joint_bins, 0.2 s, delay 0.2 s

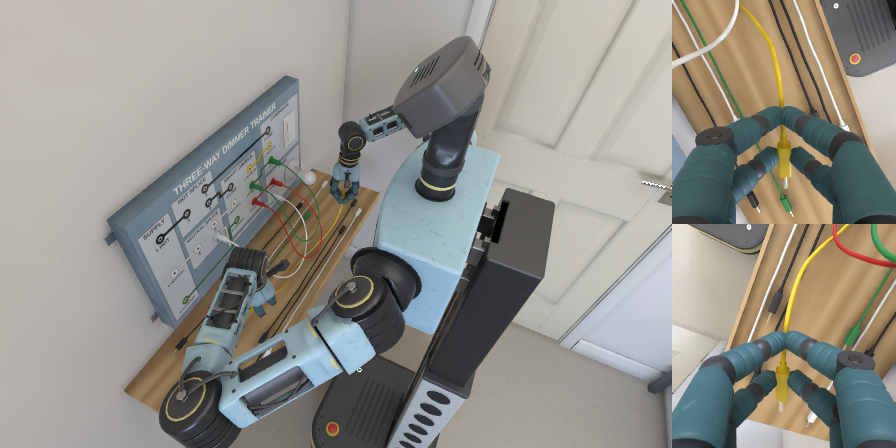R joints 57 86 -83 125 75 -66 16, 350 -325 131, 3 7 -100, 91 41 6, 0, tips 18 -4 131, 19 7 131, -19 10 131, -19 -13 132. L joints 60 55 -86 126 62 -71 46, 370 121 135, 10 -20 -98, -89 43 -18, 0, tips 19 3 132, 19 -7 132, -19 -11 130, -19 12 130. Torso joints 796. Base. Camera 2 545 1016, 26 -62 -74, -90 -43 5

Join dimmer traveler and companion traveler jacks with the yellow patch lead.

138 126 141 132 146 111 104 0 128 128 128 128 128 128 128 128 128 128 128 128 136 117 136 129 140 127 112 0 128 128 128 128 128 128 128 128 128 128 128 128 128 128 128 128
